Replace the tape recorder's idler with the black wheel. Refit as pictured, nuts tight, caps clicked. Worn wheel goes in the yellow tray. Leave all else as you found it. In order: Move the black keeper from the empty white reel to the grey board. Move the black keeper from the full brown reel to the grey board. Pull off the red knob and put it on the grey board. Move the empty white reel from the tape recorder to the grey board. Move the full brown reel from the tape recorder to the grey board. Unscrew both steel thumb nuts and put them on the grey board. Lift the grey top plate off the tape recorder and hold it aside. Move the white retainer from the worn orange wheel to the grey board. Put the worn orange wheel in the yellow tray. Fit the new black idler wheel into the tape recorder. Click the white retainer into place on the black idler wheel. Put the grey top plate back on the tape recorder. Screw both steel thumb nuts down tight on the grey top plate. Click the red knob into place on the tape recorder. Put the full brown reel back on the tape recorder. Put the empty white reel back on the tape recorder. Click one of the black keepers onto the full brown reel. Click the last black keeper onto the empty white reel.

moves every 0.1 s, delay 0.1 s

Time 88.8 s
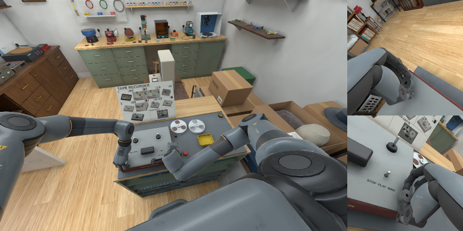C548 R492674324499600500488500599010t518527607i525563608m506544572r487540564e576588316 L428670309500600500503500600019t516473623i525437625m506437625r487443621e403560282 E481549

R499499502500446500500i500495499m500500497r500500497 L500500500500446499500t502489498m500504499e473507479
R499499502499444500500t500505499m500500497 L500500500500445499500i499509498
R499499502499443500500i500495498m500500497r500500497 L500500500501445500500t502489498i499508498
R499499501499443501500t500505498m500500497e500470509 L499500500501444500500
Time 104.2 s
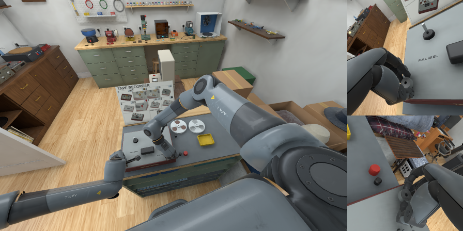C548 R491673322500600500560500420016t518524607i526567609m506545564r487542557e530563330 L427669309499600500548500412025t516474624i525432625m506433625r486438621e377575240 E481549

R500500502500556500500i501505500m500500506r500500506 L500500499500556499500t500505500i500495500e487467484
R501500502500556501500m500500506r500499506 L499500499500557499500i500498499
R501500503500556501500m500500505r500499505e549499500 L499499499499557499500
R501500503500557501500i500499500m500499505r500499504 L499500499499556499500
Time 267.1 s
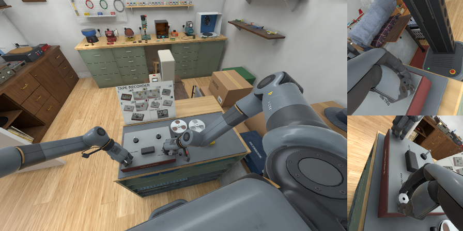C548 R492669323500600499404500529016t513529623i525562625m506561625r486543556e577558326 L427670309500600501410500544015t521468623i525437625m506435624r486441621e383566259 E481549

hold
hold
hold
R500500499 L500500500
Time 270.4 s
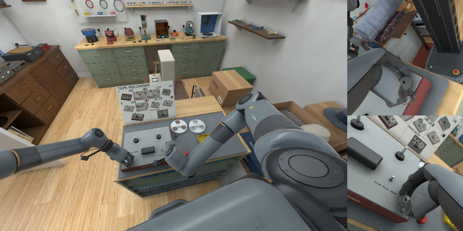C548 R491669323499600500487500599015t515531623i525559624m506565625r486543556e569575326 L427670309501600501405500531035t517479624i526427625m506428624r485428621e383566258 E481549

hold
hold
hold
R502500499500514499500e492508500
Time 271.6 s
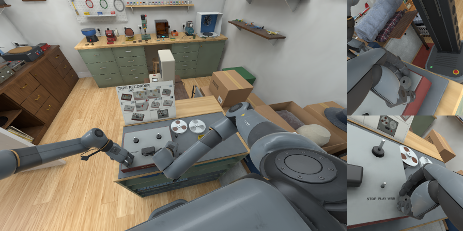C548 R491669323499600500539500592013t517532622i524557623m506565626r486543556e561586322 L427670309501600501405501531035t517479624i526427625m506428624r485428621e383566258 E481549

R502499499500498500500e501499500 L502499499
R502499499500494500500e502496501
L502499499
hold
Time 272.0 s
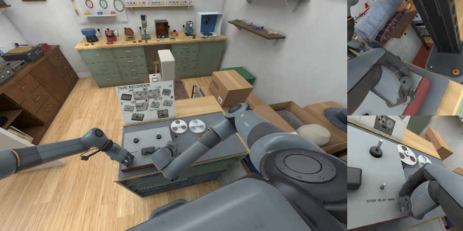C548 R490669323499600501539500592013t518532622i524557624m506565625r486543556e560586323 L427670309501600501405500531035t517479624i526427625m506428624r485428621e382566258 E481549

R502500498
Rt502513496i500499500m500485494 L500499499
R503500498500500500500t501505499m500494498
R504500497499499499500t500499500i500501500m500501500
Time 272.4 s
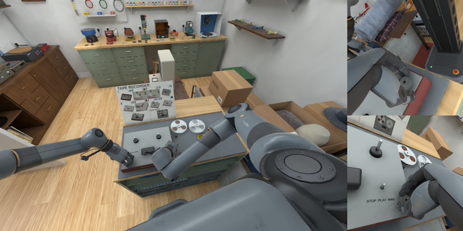C548 R490669323499600501539500592013t518532623i524557624m506565626r486543556e561586323 L427670309501600501405500531035t517479624i526427625m506428624r485428621e383566258 E481549

R505500497499499499500t500499500
R506501497500497500500t500498500i500502500m500501500
R507501497500480500500t500498500i500503500m500501500
R508501497499460499500t500494500i501507500m500504499r500499501e520470508
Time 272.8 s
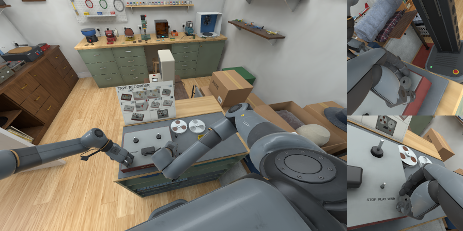C548 R491669323499600500532500595017t518530623i525559624m506568626r486543556e564584323 L427670309501600501405500531035t517479624i526427625m506428624r485428621e383566258 E481549

R507501498499449499500t500491500i501514500m500507498r500499505e524462508
R506500499500446500500t499491501i501514500m500505499r500499506e527461504 L502500500
R503499500500446501500t499495501i501512500r500500506e525461501
R500500500499447500500i500503500m500499500r500499505
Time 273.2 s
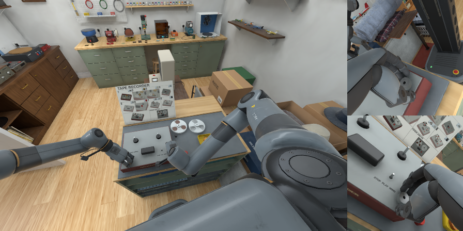C548 R492669322500600500458500591036t517521623i526574624m506574625r487542561e572567326 L427670309500600501405500531035t517479624i526427625m506428624r485428621e382566258 E481549

R499500499499465500500i500498501m500499500r500499504
R500499500499487501500i500496501r500498503 L499500499
R500499500r500499502
hold
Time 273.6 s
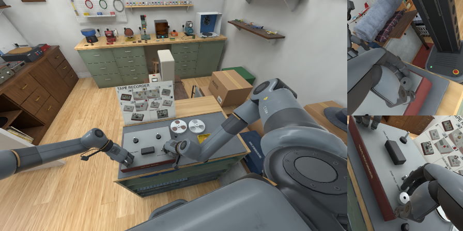C548 R492669322500600500425500566037t517520624i526574625m506573625r487540566e576562326 L427670309500600501405500531035t517479624i526427625m506428624r485428621e382566258 E481549

R500500500500500500500t500503500i500497500m500498500r500500501
Rt500506500i499494500m500495500
R500500500500501500500i499494500m500495500
R500500500500502500500t500505500i499494500m500495500
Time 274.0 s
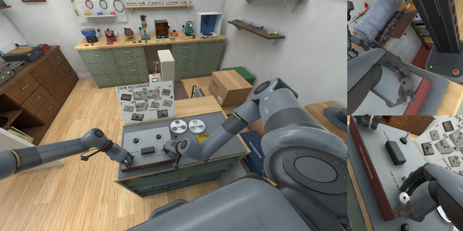C548 R492669322500600500425500566029t517524624i526569625m506570625r487540567e576563326 L427670309500600501405500531035t517479624i526427625m506428624r485428621e382566258 E481549

R500500500t500505500i499493500m500495500
R500500500500501500500i500498500m500495500
R500501500500501500500t500505500m500495500
R501501500500502500500t500501500i500496499m500499500
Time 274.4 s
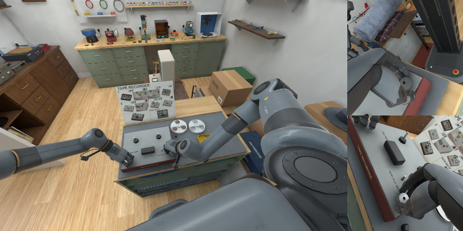C548 R492669323500600500427500568020t517529624i525566626m506565625r487540567e576563326 L427670309500600501405500531035t517479624i526427625m506428624r485428621e382566258 E481549

Rt501508498i499492498m500497498r500500499 L501500501
R501500500500501500500t501515495i499488497m500493497r500500497
R501500500500502500500t502521493i499485496m500490496
R501500500500509500500m500490496r500500497
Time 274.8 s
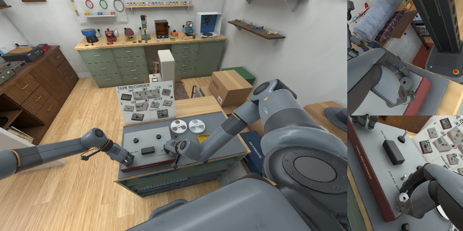C548 R492669323499600499428500570017t517531623i525565625m506564624r487540565e576564326 L427670309500600501405500531035t517479624i526427625m506428624r485428621e382566258 E481549

R501500500500517500500t503519493r500500497e493507502
R501500500500523500500r500500497
R501500500500527499500r500500497
R502500500500528499500e489518500
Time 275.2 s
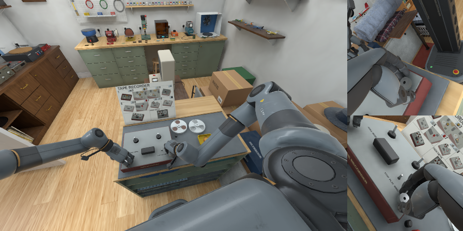C548 R492669323499600499450500586016t514531623i525564625m506563624r487540561e573569326 L427670309500600501405500531035t517479624i526427625m506428624r485428621e383566258 E481549

R501499500501528500500t507520494r500500497
R501499499501528500500e486519499
R500499499500527499500t509520493m500494497r500501498
R499499499500517499500 L500500499
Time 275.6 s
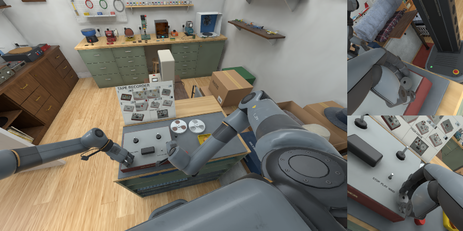C548 R492670323499600500489500599015t512531623i525564626m506561624r487540558e568577325 L427670309500600501405500531035t517479624i526427625m506428624r485428621e382566258 E481549

Rt511520494m500495498r500501499
R501500499500502500500
hold
Rt507522492i499484494m500491496r500501499
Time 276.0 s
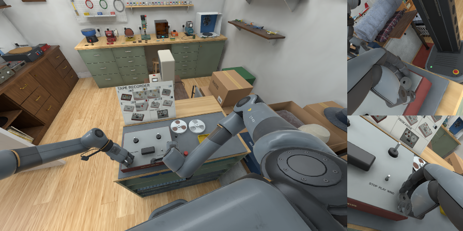C548 R492669323499600500500500600016t516531623i525564626m506563624r487541557e567578325 L427670309500600501405500531035t517479624i526427625m506428624r485428621e382566258 E481549

Rt507529487i498480492m500487494
R501500500500501500500t507531487
R501500500500502500500i498480492
R501500500500503500500
R501500500500509500500
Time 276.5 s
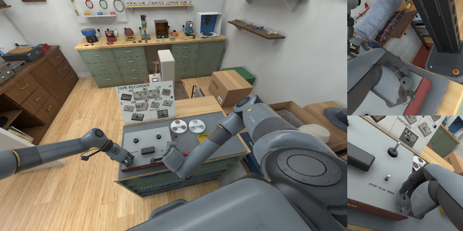C548 R492670323499600500501500600015t516531623i525564625m506562624r486542556e567579325 L427670309500600501405500531035t517479624i526427625m506428624r485428621e382566258 E481549

R501500499500517500500t508531486
R501500499500521500500e490513498
R501499499500522500500
R501499499500515500500
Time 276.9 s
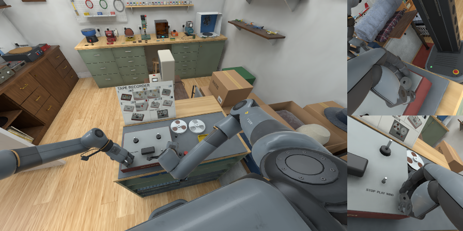C548 R492669323499600500525500597015t514532623i525564625m506562624r486542556e563584323 L427670309500600501405500531035t517479624i526427625m506428624r485428621e382566258 E481549

Rt511530487i498479492
hold
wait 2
R499499500500501500500t510525490i498483494m500491496 L499499499
Rt504510497i499493498m500496498
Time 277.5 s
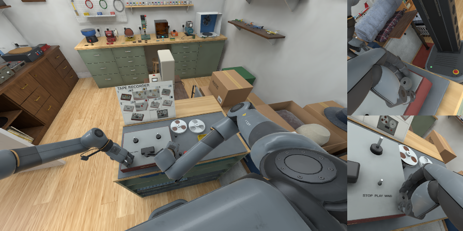C548 R492669323499600500533500594015t514532623i525564625m506562623r486542556e562585323 L427670309500600501405500531035t517479624i526427625m506428624r485428621e382566258 E481549

Rt500499500i500501500m500501500
R499498500500500500500t500499500i500501500m500501500 L500498500
R499492500t500499500i500502500m500502500 L500492500
R500485500t501498500i500502500m500502500 L499485500500498500500
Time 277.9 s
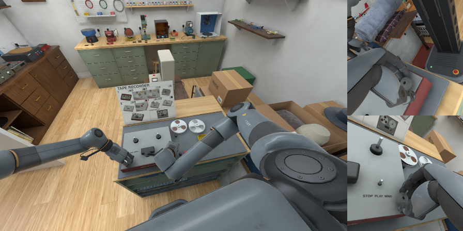C548 R492669323499600500534500594019t514529623i525566626m506564624r486542556e562584323 L427669309500600501405500531035t517479624i526427625m506428624r485428621e382565257 E481549

R500479499t501495500i500505500m500505500r500500501 L493479500500490500500
R501477499t502491500i501507499m500509500r500499505e503488504 L485476499500480500500
R500478500m500506500r500497506 L476479497500468500500
R500481500t502496500i500503499r500498507 L469485497500459500500
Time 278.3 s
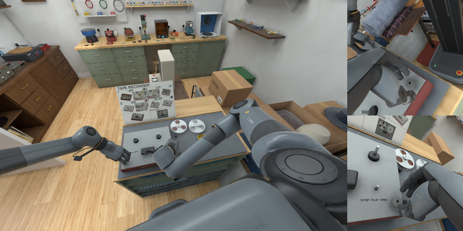C548 R492660323499600500534500594031t515524623i526571625m506570624r487542559e564580325 L422660308500600501400500510035t517479624i526427625m506428624r485428621e375557247 E481549

R500489499m500501501r500499505 L466490497500456499500
R500496500r500500504 L466492498500455499500
L467494498500455500500
Ri500499500 L468495499500456500500
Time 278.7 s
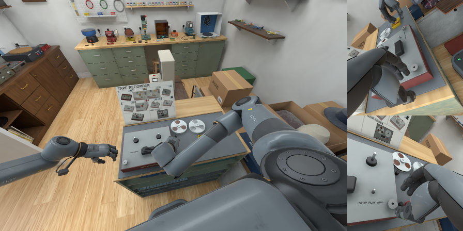C548 R492656323499600500534500594035t517521623i526573624m506572625r487540566e565579325 L407655307500600500417500445035t517479624i526427625m506428624r485428621e371552229 E481549

L468496498500456500500
R501500500500501500500 L467497497500455501500
L467498498500456501500
R500500500500500500500 L469499498501459501500
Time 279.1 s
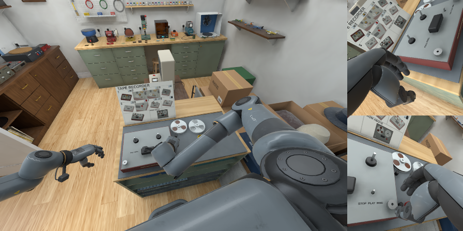C548 R492656323499600500535500594035t517521623i526572624m506572625r487540566e565579325 L393653306500600500471500404035t517479624i526427625m506428624r485428621e371545220 E481549

L476500498500467501500
L483500498500477501500
L491500499500488501500
hold
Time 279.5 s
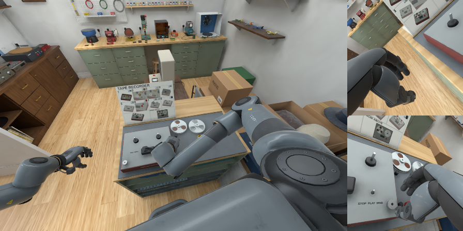C548 R492656323499600500534500594035t517521623i526572624m506572625r487540566e565579325 L383653305500600500515500401035t517479624i526427625m506428624r485428621e372542220 E481549

hold
hold
R500500500t500499501i500502501
Rt500492502i501510502m500491495
Rt500480502i502521502m500476477
